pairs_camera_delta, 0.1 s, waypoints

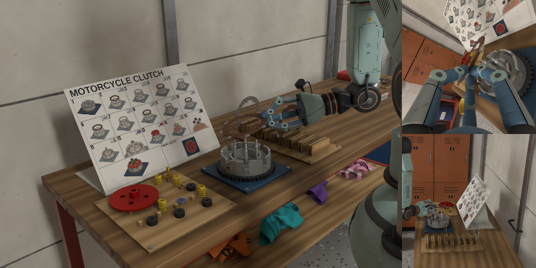R 176 -42 992, -97 23 12, 26 87 42, 0, tips 0 -9 146, 6 5 145, -5 5 146. Base. Camera 1334, -6 -93 -37

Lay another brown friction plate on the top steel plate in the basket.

position x=+2 y=+9 z=+3 rotation rx=-3.2 ry=+3.3 rz=+1.9 grip=+4 thumb thumb_x=+0 thumb_y=+15 thumb_z=-8 index index_x=-15 index_y=-11 index_z=-11 middle middle_x=+16 middle_y=-12 middle_z=-13 | base forward=+0 left=+0 turn_left=+0.0
